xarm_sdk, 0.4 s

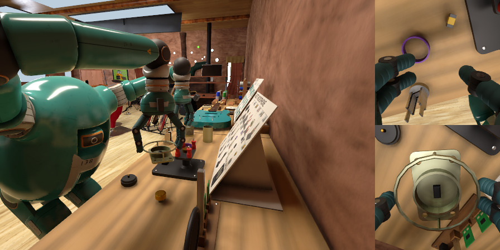R 474 -128 147, 0 -1 -100, 85 52 0, 89, tips 0 -55 145, 12 51 147, -12 51 146. L 462 162 135, 1 0 -100, -41 -91 0, 48, tips 0 33 145, 12 -32 147, -12 -32 147. Base. Camera 657 -566 328, -22 94 -26, 97 23 -1
right.set_servo_cartesian([473.8, -128.0, 147.3, -180.0, 0.4, 121.4])
right.set_gripper_position(600)
right.move_thumb(0.0, -54.9, 145.5)
right.move_index(11.5, 51.0, 146.7)
right.move_middle(-11.5, 51.4, 146.3)
left.set_servo_cartesian([461.7, 162.5, 134.7, -180.0, -0.3, -24.5])
left.set_gripper_position(323)
left.move_thumb(0.0, 32.9, 145.4)
left.move_index(11.5, -32.4, 147.1)
left.move_middle(-11.5, -32.0, 147.0)
base.move(0.0, 0.0, 0.0)

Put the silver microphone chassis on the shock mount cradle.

right.set_servo_cartesian([486.5, -16.1, 170.6, -180.4, 0.4, 97.5])
right.set_gripper_position(501)
right.move_thumb(0.0, -45.1, 145.8)
right.move_index(11.5, 44.2, 147.0)
right.move_middle(-11.5, 43.2, 146.5)
left.set_servo_cartesian([386.5, 229.8, 123.0, -179.7, 0.3, -1.8])
left.set_gripper_position(322)
left.move_thumb(0.0, 32.9, 145.3)
left.move_index(11.5, -32.1, 147.1)
left.move_middle(-11.5, -31.7, 147.0)
